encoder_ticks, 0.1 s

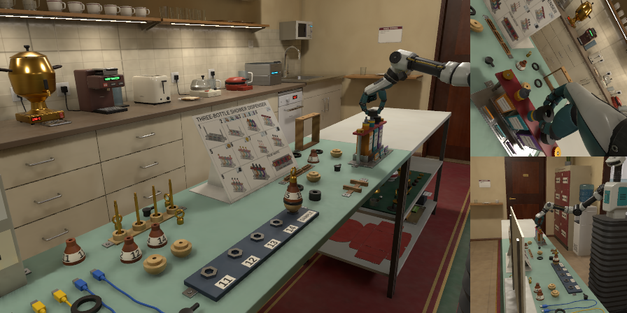R joints 33 36 67 43 -67 -39, 568 -510 201, 7 -18 -98, 94 35 0, 29, tips 15 24 124, 23 68 126, 5 68 125, -10 43 56, -22 42 51. Torso joints 459. Base. Camera 117 958 459, 60 -74 -29, -78 -62 -3
2428,2455,2808,2538,1283,1606,29,15,24,124,23,68,126,5,68,125,-10,43,56,-22,42,51,459,0,0,2048

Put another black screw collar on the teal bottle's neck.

2427,2447,2786,2536,1304,1591,14,17,45,118,22,56,123,6,57,121,-10,43,56,-21,42,51,459,0,0,2048
